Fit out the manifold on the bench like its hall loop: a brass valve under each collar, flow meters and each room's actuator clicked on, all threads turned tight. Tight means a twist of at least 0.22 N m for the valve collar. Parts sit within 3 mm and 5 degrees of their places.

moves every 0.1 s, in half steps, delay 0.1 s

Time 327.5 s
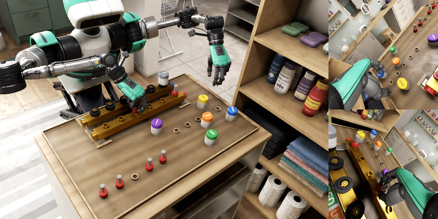C541 R485694469499600500593501463018t514531623i525563624m505566625r489543555l478542551e382650445 L562675497500600500470500595048t515484624i524422625m506422625r490460566l479461559e542657599

hold
R500508500t504530487i497486495m500482492
R500516500t504531487
R498522500
R498522500
R500532500t505535484i496484494m500480491
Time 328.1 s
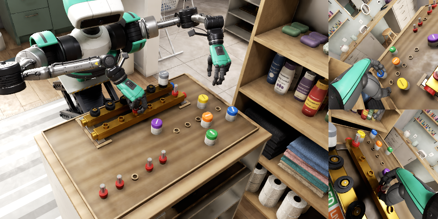C541 R485695469500600500593500463018t514531623i524563624m506566625r489543555l478542551e382650445 L562675498500600500470500595048t515484624i524422625m506422625r490460566l479461559e542657599

R500542500t506539480i496482492m499478489
R498542500t507544475i496480491m499477489
Rt508545474i497479491
R498538498
hold
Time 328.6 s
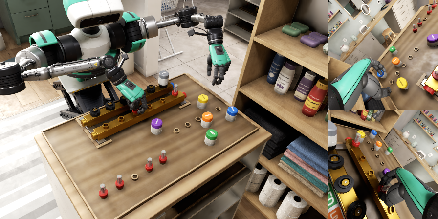C541 R485696469502600499593498463018t514531623i524562624m507565624r489543555l478542551e382651445 L562675498500600500470500595048t515484624i524422625m506422625r490460566l479461559e542657599

hold
R500522500501500504500
R500506500t507544475i496480492e503488505
R500500500t507543476i496481492
R500498500t507542477m498477490
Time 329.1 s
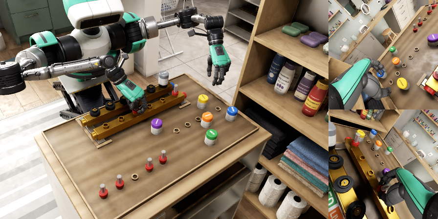C541 R485695469500600500593500463018t514531623i525562624m507566624r489543555l478542551e382651445 L562676498500600500470500595048t515484624i524422625m506422625r490460566l479461559e542657599

R500498502t506541478i496482493m498478490
Rt506539480i496483494m497479491
Rt505537482i496484494m497480491
Rt505535484i496485495m498481492
Rt505533485i496486495m500482493
R500500500t502518494i498493498m500491497
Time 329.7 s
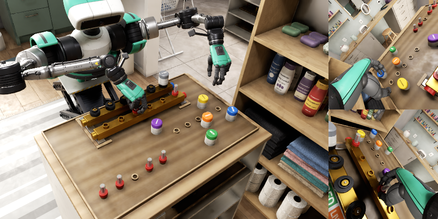C541 R485695469500600500593500463018t514531623i524562625m506566625r489543555l478542551e382650445 L562675497500600500470500595048t515484624i524422625m506422625r490460566l479461559e542657599

Rt500501500i501500500m500499500
R500502500t500499500i501501500m500501500
Ri500501500m500502500
Rt500499499i500502499m500502499
Rt500498499i500503499m500502499
Rt501490500i500510500m500508500r500498504l501498502
Rt501491501i499509501r500499503l500499503
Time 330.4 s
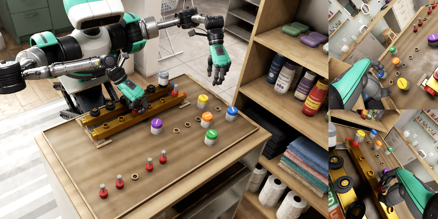C541 R485695469500600500593500463026t514527623i525566624m506569624r489543555l478542551e382650445 L562675497500600500470500595048t515484624i524422625m506422625r490460566l479461559e542657599

Rt501494501m500504501r500498506l501498506
Rr500499503l500499504
Rr500500502
Rr500500502l500500502
R500488500
R500462500r500500502l501500502
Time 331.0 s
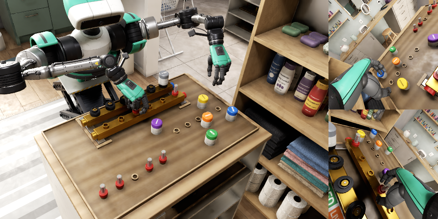C541 R485695469500600500593500463040t515519624i524574625m506575626r490541562l478540557e382650445 L562675497500600500470500595048t515484624i524422625m506422625r490460566l479461559e542657599

R496438489t500499500i499501500r500500502
R492428472500502500500r500500502l501500501
R486438442500504500500e476484507
R482462414500506500500r500499501
R478484395500506500500r500499501
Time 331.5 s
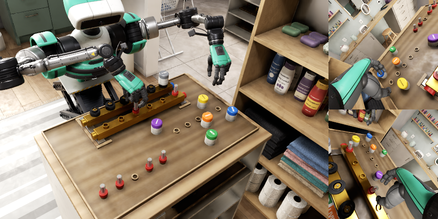C541 R484681463500600500592500462041t515518624i523575625m506575626r490541565l479540559e379647446 L562675498500600500470500595048t515484624i524422625m506422625r490460566l479461559e542657599

R477500389502506500500
R477504389500506500500
R477506391500506500500e480510500
R477508391498506500500
R475510390498506500500
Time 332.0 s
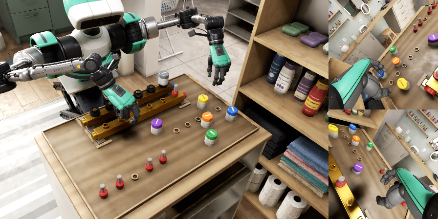C541 R478680436500600501590501457042t515518624i523575625m506575626r490540566l479540559e372651446 L562675497500600500470500595048t515484624i524422625m506422625r490460566l479461559e542657599

R477516391498506500500
R477514391500508500500
R477518391500508500500
R476520393498506500500
R477524397498506500500e519502496
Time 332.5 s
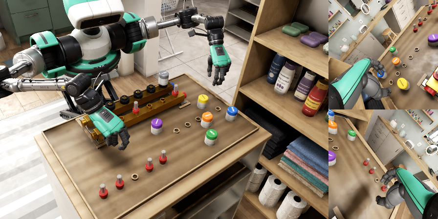C541 R472682408500600501588501452042t515518624i523575625m506575626r490540566l479540559e372655445 L562675497500600500470500595048t515484624i524422625m506422625r490460566l479461559e542657599

R480524404498506500500
R483524417
R484528431498504500500
R490526451498504500500
R494526470
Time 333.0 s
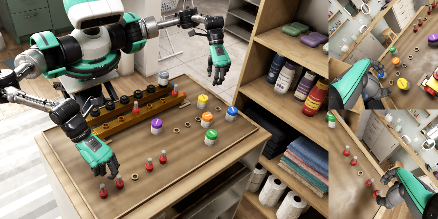C541 R467688385500600500586500449042t515518624i523575625m506575626r490540566l479540559e377658443 L562675497500600500470500595048t515484624i524422625m506422625r490460566l479461559e542657599

R499520487
hold
hold
hold
hold
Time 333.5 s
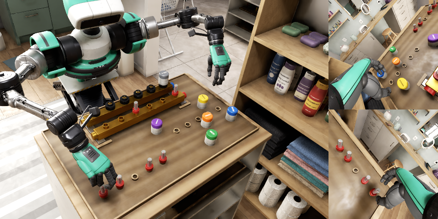C541 R466692381500600500585500448042t515518624i523575625m506575626r490540566l479540559e379660443 L562675497500600500470500595048t515484624i524422625m506422625r490460566l479461559e542657599

hold
R498520502
R498540502
R500560500
R500566498t500503500i500499500m501497499
R500560500t500508500i500493500m501491499
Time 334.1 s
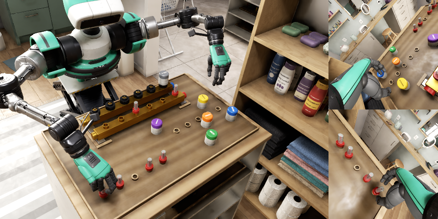C541 R466699381500600500585500448042t515518624i523575625m506575626r490540566l479540559e377662443 L562675497500600500470500595048t515484624i524422625m506422625r490460566l479461559e542657599

R500544502t500512500i500489500m500488500
R500524502t500511500i500489500
Rt500503500i500496500m500502500
Rt500499500m500499499
Rt502515495i499494498m500490496r500500499l500500499
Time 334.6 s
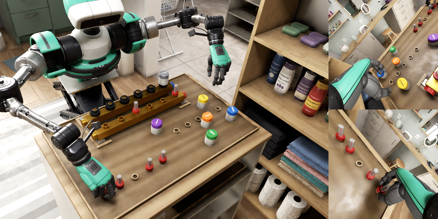C541 R467707381500600499585499448023t514528624i523565625m506568626r490540566l479540559e376666442 L562675498500600500470500595048t515484624i524422625m506422625r490460566l479461559e542657599

Rt504531488i498485495m499482493r500500497l500500497
Rt504532486i498484494m499482492
Rt503529488i498486495m499483493r500500497
Rr500500497l501501498
Rl501501498
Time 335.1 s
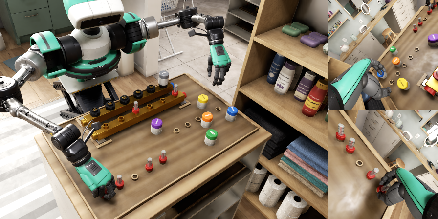C541 R466707381500600500585500448019t515531624i523563625m505566625r490540562l478540556e376666442 L562675497500600500470500595048t515484624i524422625m506422625r490460566l479461559e542657599

Rr500500497l501501498
hold
R497488505t502528488r500501497l500500498e500482500
R497464514
R493444540t502529488i498485495m500482493r500501498l500500498
R490438576t503534484i498483494m500480491l500501498
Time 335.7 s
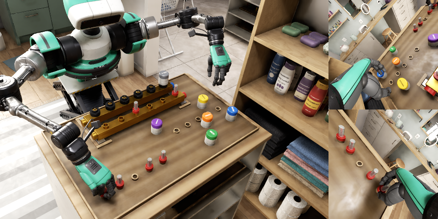C541 R466705382500600500585500448019t515531624i523563625m505566625r490541558l479541553e376664443 L563676497500600500470500595048t515484624i524422625m506422625r490460566l479461559e542657599

R484444601t502530487i498486495m500482492r500501499
R486454612502500500500t503534484i498484494m500480491
R485464615t504537482i498482493m499478490r500501499
R485470617t504539480i498481492m499477489r500501499e456482515
R485474617t504538481e462484516
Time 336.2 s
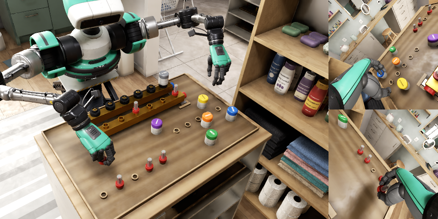C541 R463691405500600500585500448018t515531624i524563625m506566625r490542556l478542551e363660446 L562675497500600500470500595048t515484624i524422625m506422625r490460566l479461559e542657599

R484476619t503536482i497485494r499501500e468484516
R485484617t503535483m501478490e475488513
R486490614t503534484i496487495m501479490e479486512
R489500600t502532485m500480491e486492507
R490508584t502531486i497488495
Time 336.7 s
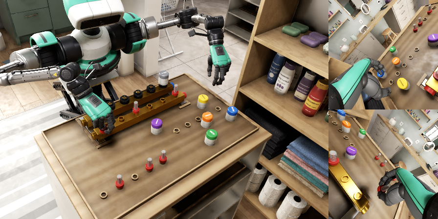C541 R459686434500600500585500447017t515531623i524561624m506566625r490543556l478542551e354657450 L562675497500600500470500595048t515484624i524422625m506422625r490460566l479461559e542657599

R492518558t502530487m499481491
R497522532i498488496
R499520512
Rt501523491i498492497m500484493r500501499
R500504502t501520493i498493498m500485494
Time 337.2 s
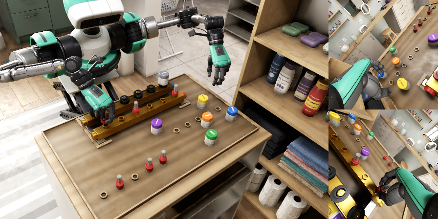C541 R458689447500600500585500448017t514531623i524561624m505566625r489543556l478542551e353658450 L562675497500600500470500595048t515484624i524422625m506422625r490460566l479461559e542657599

Rt501519493
Rt501520493
Rt501522492i498492497m501484493
Rt502525490i498490496m500483492
Rt502527489i498489496m500482492
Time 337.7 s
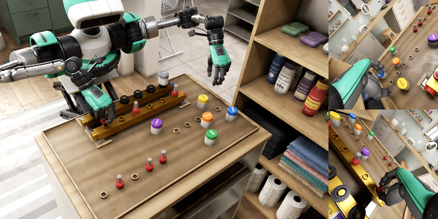C541 R458690448500600500585500448018t514531624i524562625m506566625r490544556l478542551e353658450 L562675497500600500470500595048t515484624i524422625m506422625r490460566l479461559e542657599

Rt502528489
hold
R502506502
R505512503
R503514503
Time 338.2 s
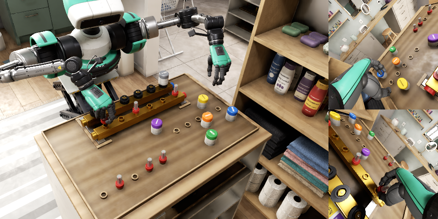C541 R458690448500600500585500448018t514531624i524561624m506566625r490544556l478542551e353658450 L562675497500600500470500595048t515484624i524422625m506422625r490460566l479461559e542657599

R502514500
R500514500
R500514500
hold
hold
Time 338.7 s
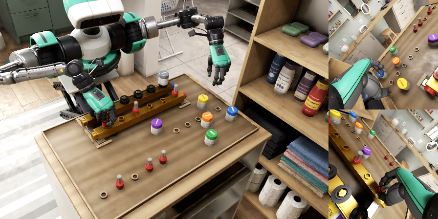C541 R459693448500600500585500448018t514531624i524561624m506566625r490544556l478542551e353659450 L562675497500600500470500595048t515484624i524422625m506422625r490460566l479461559e542657599

R500502500
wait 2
R498510500
R500516500
R500520502
R500522502t503529488m500481491
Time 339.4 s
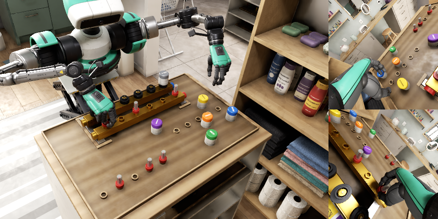C541 R459694448500600500585500448018t514531624i524561624m506566625r490544556l478542551e353659450 L562675497500600500470500595048t515484624i524422625m506422625r490460566l479461559e542657599

R498534500t504534485i497487495m500479490
R498542500t505538481i497485494m499477489
R498540500t507542478i497483493
Rt507543476i497482492m499476489
Rt508544475i497482492
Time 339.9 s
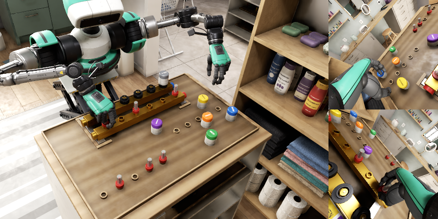C541 R459696448501600499585498448015t514532623i524559623m502565624r490544556l478542551e353660450 L562675498500600500470500595048t515484624i524422625m506422625r490460566l479461559e542657599

R498536498
Rt506541477i496485493m494476489
R498526498t505537481i496488495m494479491
R498510498t504534484i497490496m494481492
R499502496t504533485
R499498496
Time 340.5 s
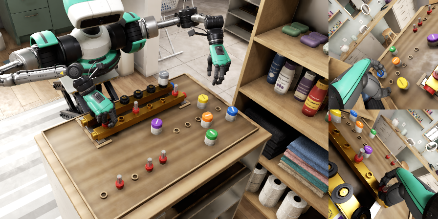C541 R459696448501600500585499448016t515531623i523558623m509566625r490544556l478542551e353660450 L562675498500600500470500595048t515484624i524422625m506422625r490460566l479461559e542657599

R497496495500502500500
hold
hold
Rt503525490i498492497m500485494
R497500495t501509497i499497499m500495498
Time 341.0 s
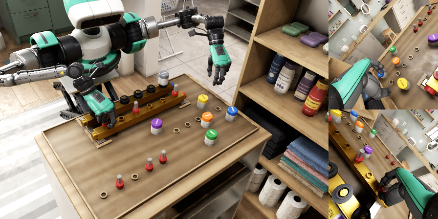C541 R459696448500600501585500448016t515531623i524558623m506567625r490544556l478542551e353660450 L563675498500600500470500595048t515484624i524422625m506422625r490460566l479461559e542657599

Rt500499500i500501500m500501500
R497496497
R498474498t500499500i500501500m500501500e503482503
R499450496e507472504
R503424486t499496500i500503500m500504500
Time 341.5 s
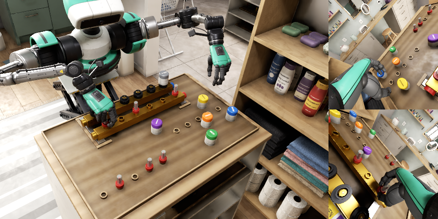C541 R459692448500600500585500447021t515529623i524561624m506569625r490544556l478542551e353659450 L562675497500600500470500595048t515484624i524422625m506422625r490460566l479461559e542657599

R508420473t500489500i500512501m500510500r500498504l500499504
R520434445m500507500r500497506l500499503
R530466418t500493501i500509501m500503500r500498507l501498505
R534492401m500499500l500500503
R535504395r500500504l500501503e541492489
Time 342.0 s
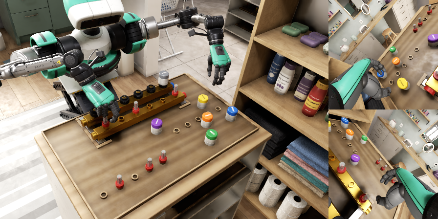C541 R463677435500600501585500447042t515518624i524573625m506576625r490541562l478540555e359654449 L562675498500600500470500595048t515484624i524422625m506422625r490460566l479461559e542657599

R535512395i500501500r500500502l500500502
R535518397r500500502
R534528399
R534532399r500499501l501500501
R532536407e555504491
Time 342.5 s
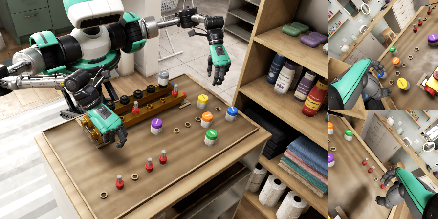C541 R472680410500600501585501447042t515518625i524575625m506575625r490541565l478540558e370654445 L562675497500600500470500595048t515484624i524422625m506422625r490460566l479461559e542657599

R528538418
R522538435l500499501
R517536450
R511532470
R506526483
